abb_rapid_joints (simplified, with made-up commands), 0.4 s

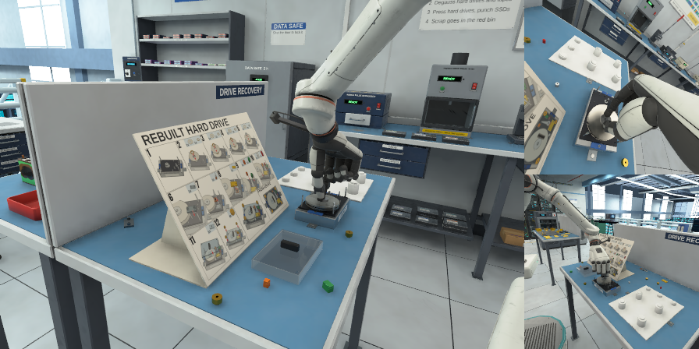R joints 14 30 105 -70 53 99, 613 -264 67, 3 -3 -100, 8 -100 3, 0, tips 20 49 176, 30 76 176, 9 62 105, -14 57 94, -30 56 84. Torso joints 590. Base. Camera 182 433 369, 66 -69 -31, -71 -70 4
MoveAbsJ [13.7,29.7,104.8,-69.6,53.3,98.6], v10, fine, tool0;
g_MoveTo 0.0;
Set_thumb [20.0,49.0,176.3];
Set_index [30.1,75.8,176.1];
Set_middle [9.1,61.9,105.4];
Set_ring [-14.2,57.1,93.9];
Set_little [-30.0,55.6,84.2];
Set_torso [590.4];
Set_base [0.0,0.0,0.0];

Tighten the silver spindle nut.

MoveAbsJ [12.6,46.1,77.4,-62.6,95.5,104.3], v300, fine, tool0;
g_MoveTo 3.4;
Set_thumb [24.5,46.5,177.5];
Set_index [30.5,79.6,177.4];
Set_middle [9.1,62.0,104.9];
Set_ring [-14.2,57.2,93.9];
Set_little [-30.5,55.7,83.9];
